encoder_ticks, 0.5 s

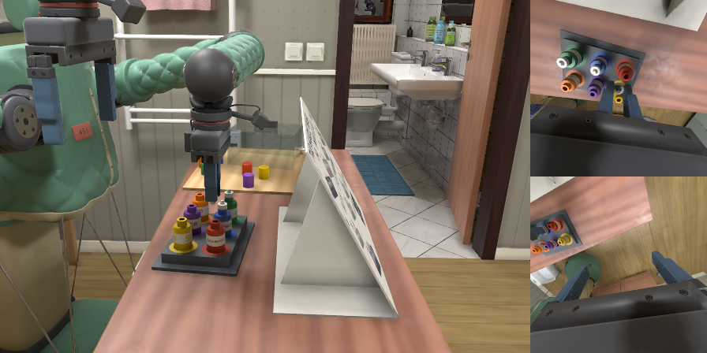R joints 10 114 6 99 116 -102 11, 557 -685 318, 0 0 -100, 0 -100 0, 110. L joints 107 -14 -91 72 108 -90 91, 639 -432 135, -1 0 -100, 8 -100 0, 16. Torso joints 469. Camera 882 -1206 453, -18 93 -34, 98 19 1
2167,3341,2121,3176,3368,885,2174,110,3270,1884,1008,2864,3275,1027,3079,16,469

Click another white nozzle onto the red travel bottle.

2167,3342,2122,3175,3369,885,2174,110,3260,1865,1000,2837,3264,1037,3069,0,467
